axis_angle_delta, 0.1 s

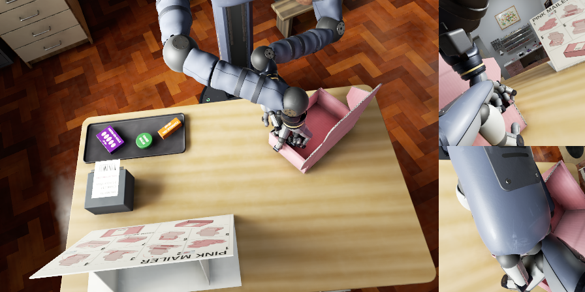R 613 -63 29, 34 -47 -81, -32 76 -57, 14, tips 17 25 106, 18 65 104, 6 43 70, -10 41 62, -21 40 56. L 558 -81 57, 50 -17 -85, -86 -7 -50, 29, tips 16 -16 107, 16 -77 109, 7 -43 75, -10 -40 66, -22 -39 59. Camera 1003 -280 943, -45 4 -89, 28 95 -10

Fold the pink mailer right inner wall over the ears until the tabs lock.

right position: 0.4 -0.7 -0.6; rotation: 0.90 -0.36 0.23 0.9; gripper: 0.0; thumb: 0.2 1.9 -0.8; index: 0.2 -1.2 -0.4; middle: 0.0 0.0 -0.2; ring: 0.0 0.0 -0.2; little: 0.0 0.0 -0.1
left position: 0.3 0.4 -1.5; rotation: -0.12 0.94 0.32 2.6; gripper: 2.6; thumb: 0.0 0.0 0.0; index: -0.2 0.7 0.0; middle: 0.0 0.0 0.0; ring: 0.0 0.0 0.0; little: 0.0 0.0 0.0
